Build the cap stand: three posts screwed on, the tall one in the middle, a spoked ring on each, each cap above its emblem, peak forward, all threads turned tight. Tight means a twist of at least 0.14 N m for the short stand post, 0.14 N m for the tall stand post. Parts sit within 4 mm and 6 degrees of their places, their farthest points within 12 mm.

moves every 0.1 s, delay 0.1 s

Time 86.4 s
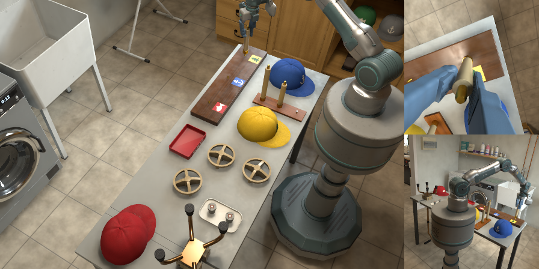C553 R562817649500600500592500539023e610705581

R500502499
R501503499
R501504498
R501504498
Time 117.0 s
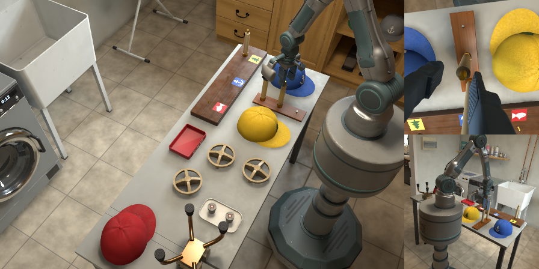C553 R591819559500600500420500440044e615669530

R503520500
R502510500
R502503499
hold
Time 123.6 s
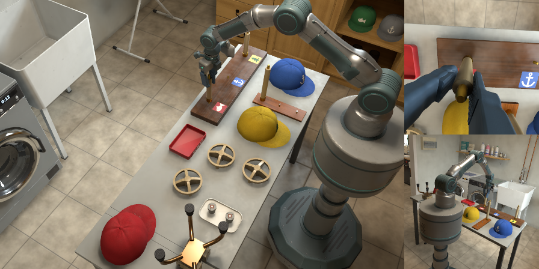C553 R511818563500600501569499572024e579699523

R501504500
R502505500
R501504500
R501504500
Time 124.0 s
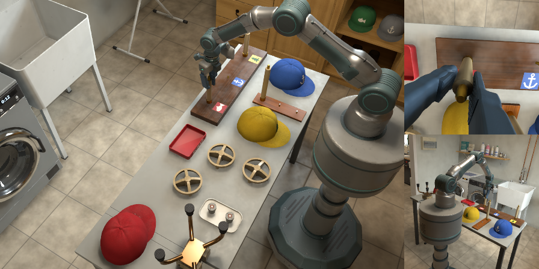C553 R511820563500600501569499572024e578701524

R501504500
R501498500
hold
hold
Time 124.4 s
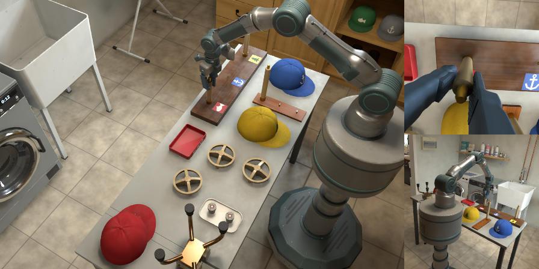C553 R511821563500600500569500572024e578701524

hold
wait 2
R501498500500504500500
R502498498500525500500
R503498495501548500500
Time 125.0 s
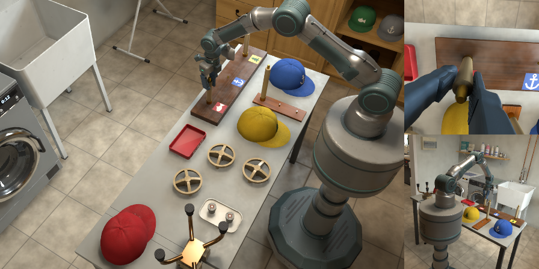C553 R511821563500600500572500569024e578701524

R502498494501560499500
R501498494500562499500
R500498494500562499500
R498498494500563499500
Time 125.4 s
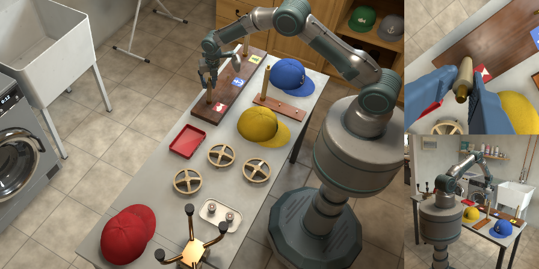C553 R511821560500600501600500492024e578700522

R497498495500563499500
R496498496500563499500
R496498498500562500500
R495498499500562500500
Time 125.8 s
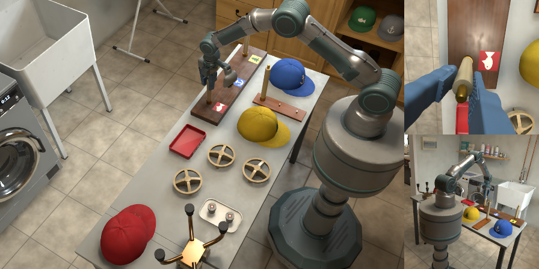C553 R510821559500600501556500417024e577701521

R495498501500562500500
R495498502500563500500
R496498503500563500500
R497498505501562501500
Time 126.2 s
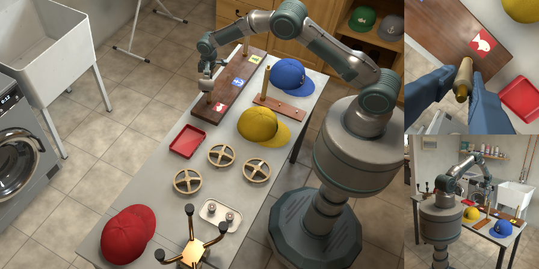C553 R507821559501600500470500405024e576703522

R498498506501562501500
R499498506501562500500
R501498507501563500500
R502498507501562500500
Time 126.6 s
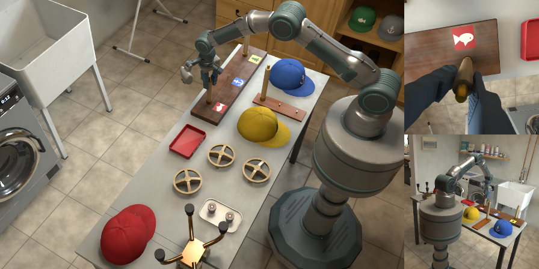C553 R505821561500600499407500463024e576705523

R504498506502562499500
R505498506502562499500
R506498505501563499500
R507498504501562499500
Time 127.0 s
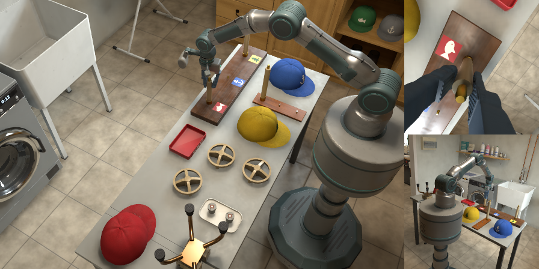C553 R506821564499600500413500549024e576704524

R508498502501562499500
R508498501501562499500
R508498500500563499500
R508498499500559499500
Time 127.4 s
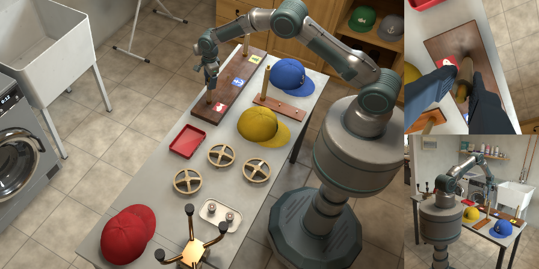C553 R509821565499600500484500599024e578703525

R506498499500537499500
R503498499500514499500
hold
hold
